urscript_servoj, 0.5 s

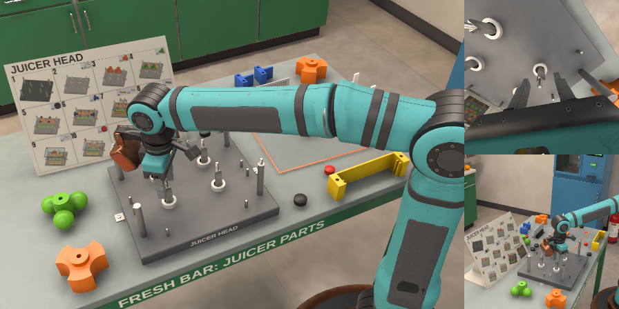R joints -42 -3 107 0 76 -11, 481 373 100, 0 0 -100, -80 60 0, 48. Base. Camera -253 559 884, 66 -32 -68, -45 -89 -1
servoj([-0.7273, -0.0484, 1.8668, -0.0006, 1.3192, -0.1942])
rq_move(143)
set_base([0.000, 0.000, 0.0000])

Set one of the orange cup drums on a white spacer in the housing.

servoj([-0.8451, -0.0008, 1.6901, -0.0006, 1.4516, -0.0764])
rq_move(111)
set_base([0.000, 0.000, -0.0001])
